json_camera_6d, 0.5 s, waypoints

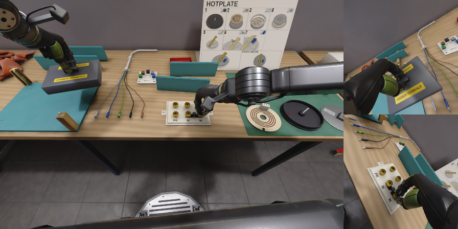R 113 -13 514, 0 61 79, -50 -68 53, 5, tips 15 37 124, 23 57 126, 6 57 125, -10 40 66, -21 39 60. L -339 -156 463, 0 61 79, 26 77 -59, 9, tips 15 -35 124, 23 -59 125, 5 -59 125, -10 -43 56, -22 -41 51. Base. Head -5 53. Camera 1299, 0 -61 -80
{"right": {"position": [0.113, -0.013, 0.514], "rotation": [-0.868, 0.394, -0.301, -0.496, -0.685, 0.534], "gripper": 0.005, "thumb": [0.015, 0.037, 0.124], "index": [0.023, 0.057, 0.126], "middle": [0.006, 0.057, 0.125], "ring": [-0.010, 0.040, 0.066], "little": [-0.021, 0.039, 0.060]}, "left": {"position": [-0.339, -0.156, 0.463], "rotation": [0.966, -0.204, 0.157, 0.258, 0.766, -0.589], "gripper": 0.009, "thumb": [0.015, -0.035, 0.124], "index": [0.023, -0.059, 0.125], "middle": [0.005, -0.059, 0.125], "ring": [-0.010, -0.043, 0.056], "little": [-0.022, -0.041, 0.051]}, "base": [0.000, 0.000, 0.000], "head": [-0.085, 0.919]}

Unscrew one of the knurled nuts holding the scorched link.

{"right": {"position": [0.109, -0.013, 0.514], "rotation": [-0.854, -0.410, 0.320, 0.520, -0.674, 0.524], "gripper": 0.005, "thumb": [0.015, 0.037, 0.125], "index": [0.023, 0.057, 0.126], "middle": [0.006, 0.057, 0.125], "ring": [-0.010, 0.040, 0.066], "little": [-0.021, 0.039, 0.060]}, "left": {"position": [-0.340, -0.156, 0.464], "rotation": [0.969, -0.197, 0.146, 0.245, 0.765, -0.596], "gripper": 0.000, "thumb": [0.015, -0.053, 0.118], "index": [0.023, -0.050, 0.122], "middle": [0.005, -0.048, 0.120], "ring": [-0.010, -0.044, 0.055], "little": [-0.021, -0.041, 0.051]}, "base": [0.000, 0.000, 0.000], "head": [-0.085, 0.919]}
